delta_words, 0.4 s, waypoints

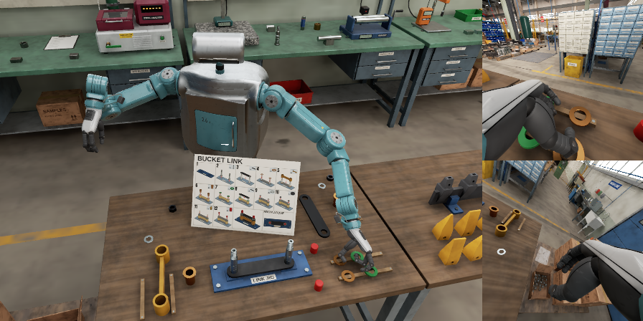R -522 778 1068, 0 100 -1, -24 -1 -97, 36, tips 15 21 124, 23 72 125, 7 72 125. L 421 1089 764, -37 77 -53, -82 0 57, 34, tips 15 -13 110, 15 -81 112, 6 -43 74. Base. Camera 1118, 1 62 79, 100 -2 0

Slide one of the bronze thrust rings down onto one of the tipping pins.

R right 0 open 1t500500500i500500500m500500500 L left 20 down 4 near 30 open 1t500500500i500500500m500500500 B500500500
